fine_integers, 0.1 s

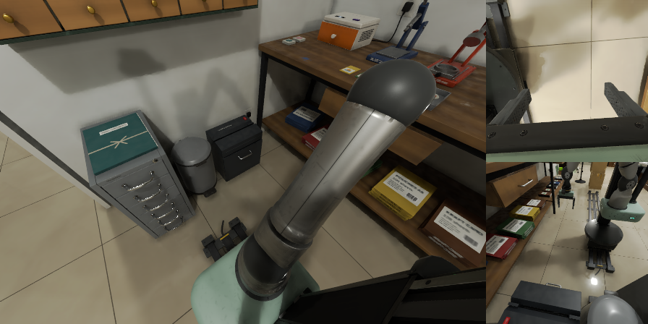R 104 -421 507, 0 0 -100, 0 -100 0, 110. Camera -5 105 1155, 52 -38 -77, -59 -81 0
10395,-42084,50717,-31415,2,-1,11000

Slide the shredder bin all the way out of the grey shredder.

10395,-42084,50717,-31415,2,-1,11000
